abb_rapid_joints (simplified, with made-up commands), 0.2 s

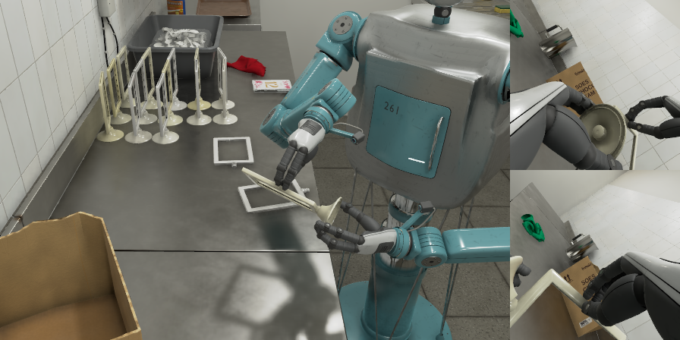R joints 47 12 -49 121 -9 -90 31, 528 -41 226, 54 -9 -84, 82 30 50, 1, tips 15 39 123, 23 55 124, 6 55 124. L joints 18 33 -48 102 -130 -21 -100, 470 42 158, 20 -93 30, -98 -21 -1, 80, tips 14 0 125, 21 -99 126, 4 -90 125. Torso joints 337. Camera 1168 500 767, -61 -60 -52, -70 71 1
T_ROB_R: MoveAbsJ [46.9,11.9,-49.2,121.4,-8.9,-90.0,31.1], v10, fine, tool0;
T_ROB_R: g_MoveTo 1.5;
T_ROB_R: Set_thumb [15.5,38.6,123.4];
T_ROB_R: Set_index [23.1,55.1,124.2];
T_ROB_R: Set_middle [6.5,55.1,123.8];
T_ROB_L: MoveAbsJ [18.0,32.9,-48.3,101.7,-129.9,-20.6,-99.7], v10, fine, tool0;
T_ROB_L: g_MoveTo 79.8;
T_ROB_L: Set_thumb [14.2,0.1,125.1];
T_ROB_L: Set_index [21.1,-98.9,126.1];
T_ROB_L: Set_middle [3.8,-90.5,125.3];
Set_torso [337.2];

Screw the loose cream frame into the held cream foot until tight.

T_ROB_R: MoveAbsJ [46.8,12.1,-48.7,121.3,-8.3,-89.6,31.1], v10, fine, tool0;
T_ROB_R: g_MoveTo 0.0;
T_ROB_R: Set_thumb [16.7,50.9,118.9];
T_ROB_R: Set_index [22.6,50.0,122.4];
T_ROB_R: Set_middle [6.0,51.1,122.1];
T_ROB_L: MoveAbsJ [18.4,32.9,-48.7,101.3,-130.0,-20.9,-99.4], v10, fine, tool0;
T_ROB_L: g_MoveTo 65.2;
T_ROB_L: Set_thumb [15.1,-8.6,126.0];
T_ROB_L: Set_index [21.0,-94.5,128.2];
T_ROB_L: Set_middle [4.1,-87.2,125.2];
